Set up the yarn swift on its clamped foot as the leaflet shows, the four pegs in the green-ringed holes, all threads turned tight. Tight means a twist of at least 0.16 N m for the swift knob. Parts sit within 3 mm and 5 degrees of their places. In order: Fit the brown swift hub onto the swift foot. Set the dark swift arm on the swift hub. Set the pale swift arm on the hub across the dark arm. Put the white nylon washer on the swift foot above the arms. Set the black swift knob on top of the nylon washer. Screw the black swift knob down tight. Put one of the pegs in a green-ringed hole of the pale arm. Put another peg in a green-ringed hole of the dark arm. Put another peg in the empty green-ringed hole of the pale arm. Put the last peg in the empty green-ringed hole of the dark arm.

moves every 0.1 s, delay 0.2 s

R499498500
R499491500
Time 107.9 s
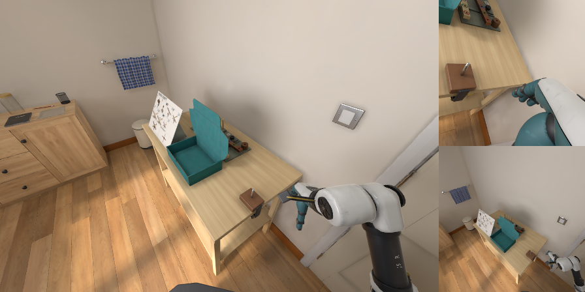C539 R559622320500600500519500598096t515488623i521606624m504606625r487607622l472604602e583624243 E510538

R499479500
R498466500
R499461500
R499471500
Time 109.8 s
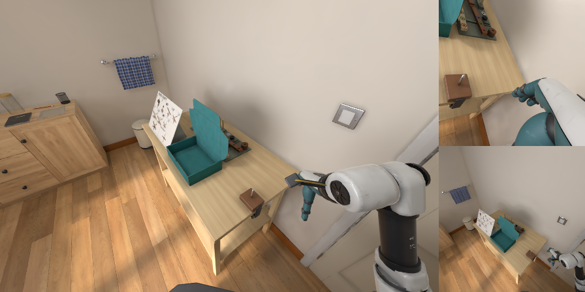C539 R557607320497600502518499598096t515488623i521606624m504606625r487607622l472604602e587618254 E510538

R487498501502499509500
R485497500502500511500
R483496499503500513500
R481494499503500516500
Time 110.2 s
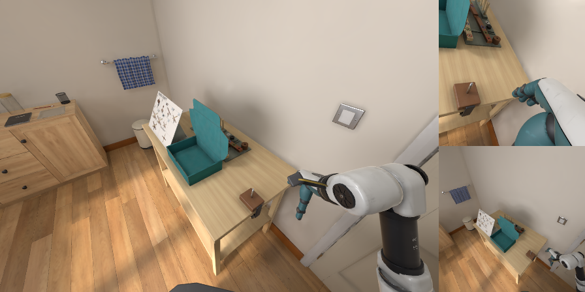C539 R553607321485599505518498598096t515488623i521606624m504606625r487607622l472604602e588618252 E510538

R479492498502500518500
R477490497501500521500
R476488495500501523500
R475485494499501525500
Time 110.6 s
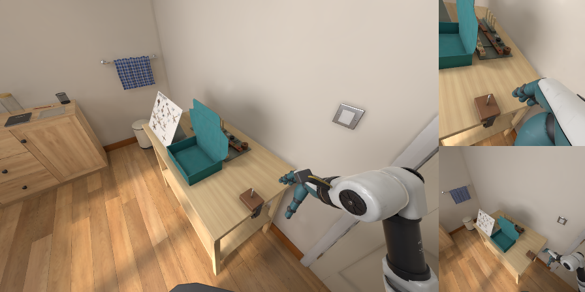C539 R544604320461592508518499598096t515488623i521606624m504606625r487607622l472604602e590618248 E510538

R474482493498502528500
R476478492496502530500
R477474490493503533500
R480469490491503536500
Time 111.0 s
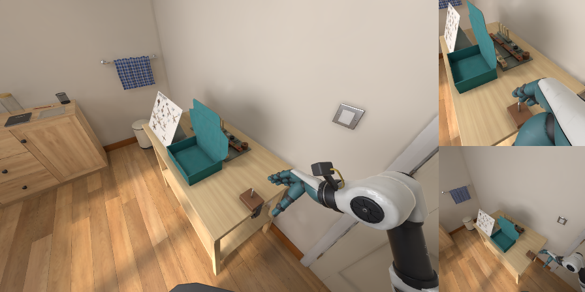C539 R533597317430571507519509598096t515488623i521606624m504606625r487607622l472604602e593617244 E510538

R483465490489504538500
R489461491486504539500
R494458493483504541500
R501455496480504544500
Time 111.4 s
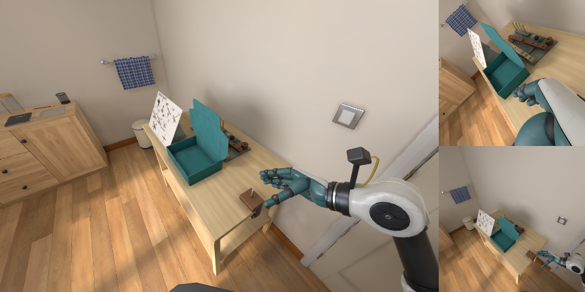C539 R526582313404528504513532594096t515488623i521606624m504606625r487607622l472604602e596615238 E510538

R509455499478505545500
R517455503475505546500
R525456508473504548500
R533460514471504549500
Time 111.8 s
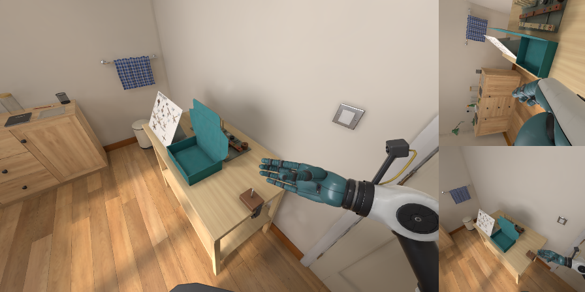C539 R529561313406469511489561579096t515488623i521606624m504606625r487607622l472604602e600612232 E510538

R541466519468504551500
R548474523467504551500
R554484527467505552500
R560494531466505554500
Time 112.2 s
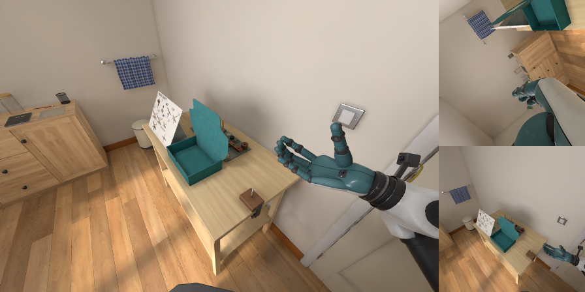C539 R547546320446426539446567552096t515488623i521606624m504606625r487607622l472604602e604609226 E510538

R561505531466505554500
R561514530466505555500
R554520525468505556500
R541520519472503558500
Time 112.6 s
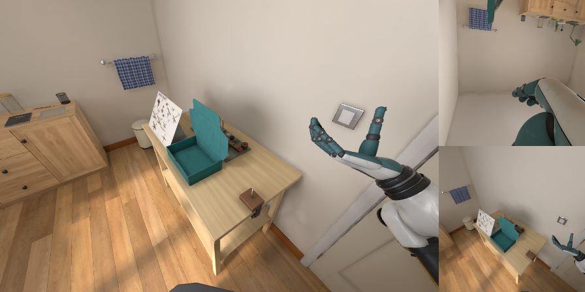C539 R575547334506436577410530532096t515488623i521606624m504606625r487607622l472604602e608604220 E510538

R526518512477501558500
R514516507480499557500
R505519504481498556500
R499522503482498555500
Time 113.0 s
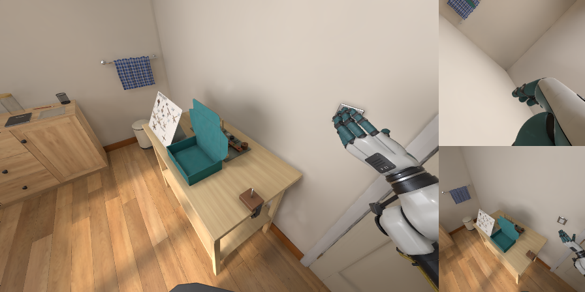C539 R590557339539487591412466533096t515488623i521606624m504606625r487607622l472604602e607605219 E510538

R494524502482498553500
R491524501482498551500
R491523502481499550500
R493519504482501546500
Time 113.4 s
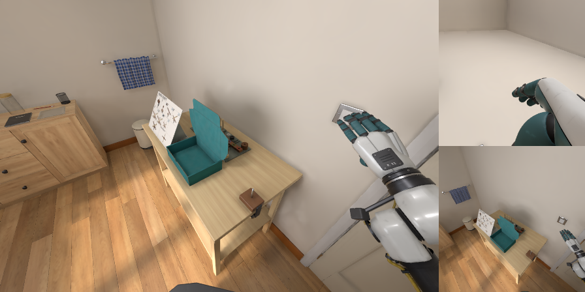C539 R589570340526538589456423546096t515488623i521606624m504606625r487607622l472604602e602610220 E510538

R496513508483503541500
R496508510485503536500
R493504511485502533500
R490503509485501530500
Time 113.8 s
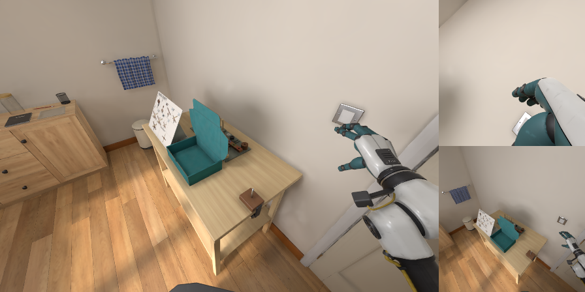C539 R586577342496564576505424565096t515488623i521606624m504606625r487607622l472604602e599614227 E510538

R486502507485500527500
R483501504486499524500
R481499503487498522500
R480498501487497520500
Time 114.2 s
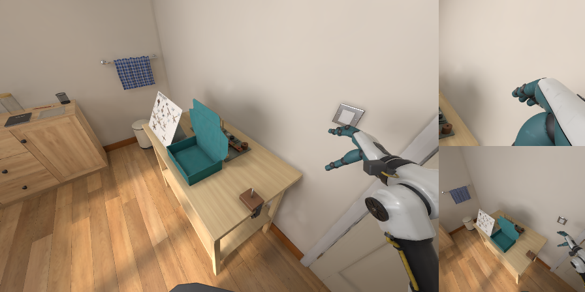C539 R580579344468571562532446578096t515488623i521606624m504606625r487607622l472604602e595616238 E510538

R480498500487497517500
R481499498487497514500
R482499498487497512500
R484500497488497510500
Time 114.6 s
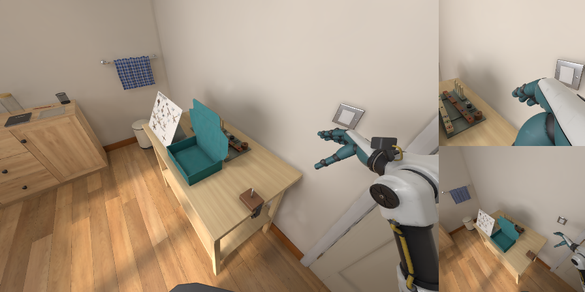C539 R572579344448571548539470587096t515488623i521606624m504606625r487607622l472604602e593615247 E510538

R485500496490497509500
R487500496491497507500
R489500496492498506500
R490499496493498504500
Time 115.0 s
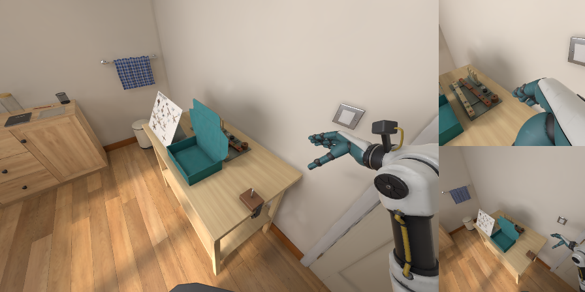C539 R566580342437569535538489592096t515488623i521606624m504606625r487607622l472604602e592614252 E510538

R491499497494498503500
R493499498496498502500
R495499498497499502500
hold
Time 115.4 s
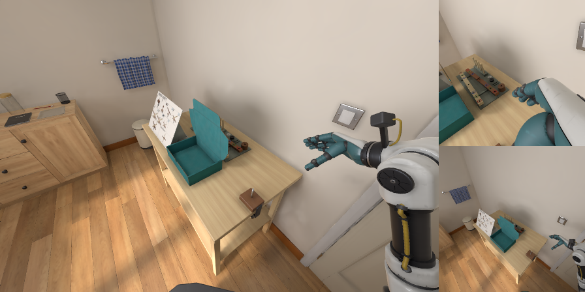C539 R563580340432568527536498593096t515488623i521606624m504606625r487607622l472604602e590614256 E510538

hold
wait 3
Ri501500500r500495501
Rm501500500r500472499l501485506
Ri502500500m502500500r501440477l505454502
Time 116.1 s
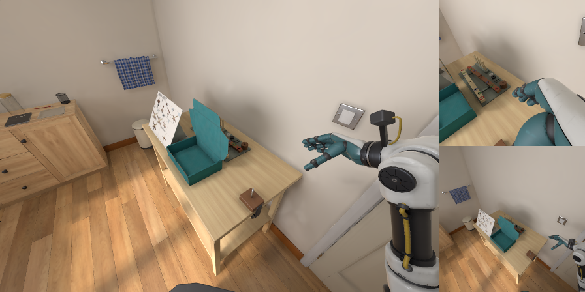C539 R563580340432568526536500593096t515488623i521606624m504606625r487607622l472604602e591613256 E510538

Rr502443452l507438477
Rr505469449l506455454
Rl504484459
Rr500500490l501499482
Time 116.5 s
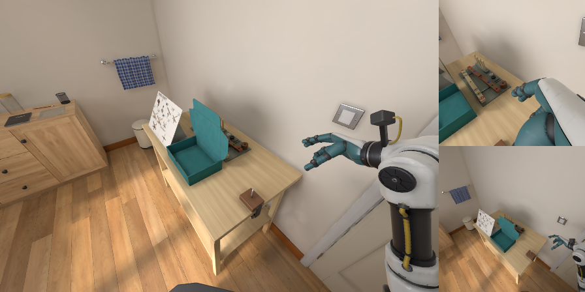C539 R563580340432568526536500593096t515488623i523605624m506606625r490541586l477545592e591613256 E510538

hold
R500502501500501499500t500509501i500488501m500490500r500500499l501501497
R506512505499503497500t500512501i500485501m500488500
R512522509498506495500t500514501i501487500m500488500r500500499
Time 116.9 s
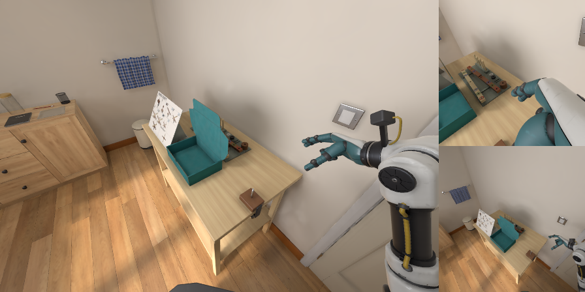C539 R563580340432568527536500593096t515488623i523605624m506606625r490540567l479538563e590614256 E510538

R517531513497508493500t500510500i501496500m500490500l500500499
R520536515496509492500i500497500m500495500
R521538515495510492500t500501500i500499500m501500500
R521539515495510492500t500506500i500495500m500498500r500500499
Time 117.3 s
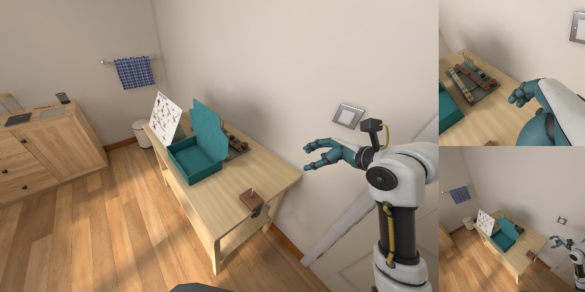C539 R569591344439574530544500590071t515504624i524590625m506590625r490540566l479539560e583619257 E510538

R521538515496510492500t500501500i500499500r500501500
R520536514496510492500t500505500i500498500m500497500
R517531512496509493500t500498500i500501500
R512522509497506495500
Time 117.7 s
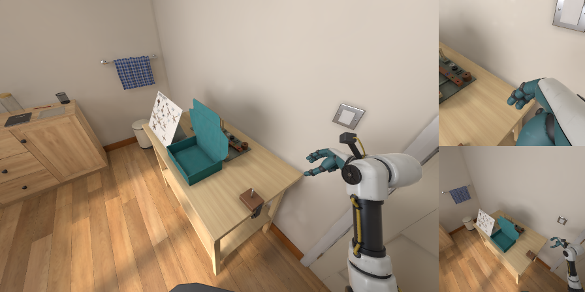C539 R579607350451581532556501583065t515508624i524587625m506588625r490540566l479539559e573624258 E510538

R506511505498503497500
Rt500499500
hold
R499498499
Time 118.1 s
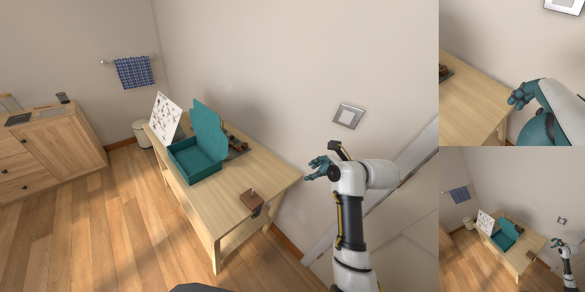C539 R584615354458585532561501579066t515506624i524587625m506587625r490541566l479539559e570625259 E510538

hold
hold
hold
R499498499
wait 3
B502497505
B505490514
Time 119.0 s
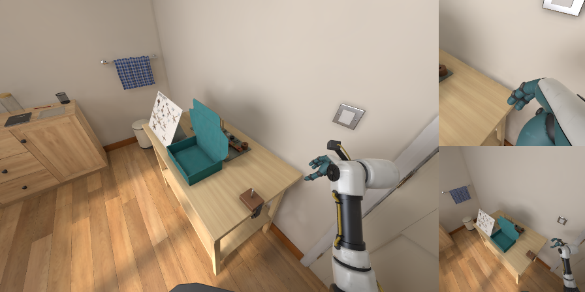C539 R584615354459585532561501579066t515506624i524587625m506587625r490541566l479539559e570625259 E510538

B510482526
R503500501 B515475537
B519468548
B523462557
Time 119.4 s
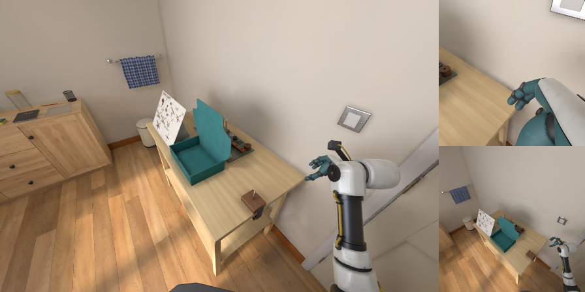C539 R585615354459585532561500579066t515506624i524587625m506587625r490541566l479539559e573625261 E510538

B527457565
B530453571
B532451576
B533450578
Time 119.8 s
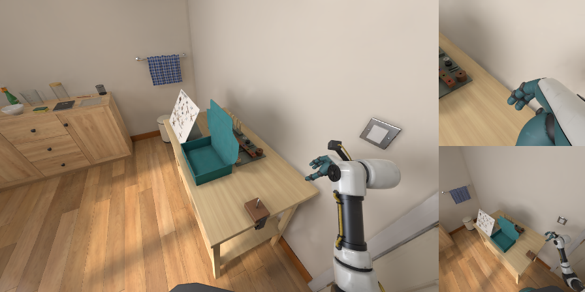C539 R585615354459585532561500579066t515506624i524587625m506587625r490541566l479539559e573625263 E510538

B532450577
B531450576
B530453572
B528457567
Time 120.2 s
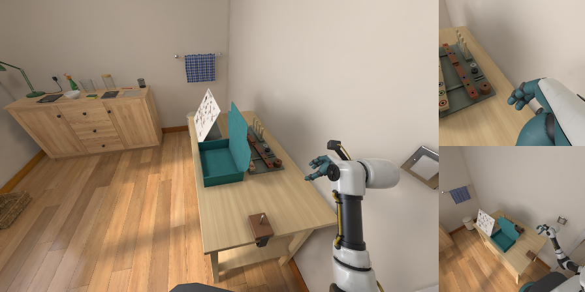C539 R584615354458585532561501579066t515506624i524587625m506587625r490541566l479539559e571625262 E510538

B525461560
B521466551
B516473541
B511480530
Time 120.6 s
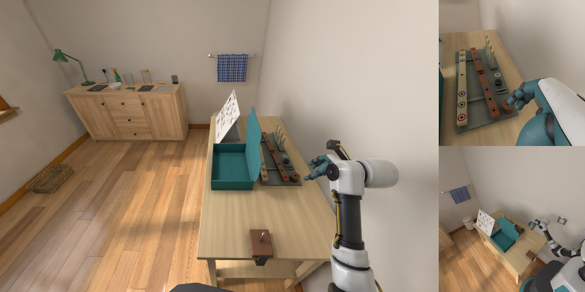C539 R583615354458585531561501579066t515506624i524587625m506587625r490541566l479539559e569625261 E510538

B507487519
hold
hold
hold
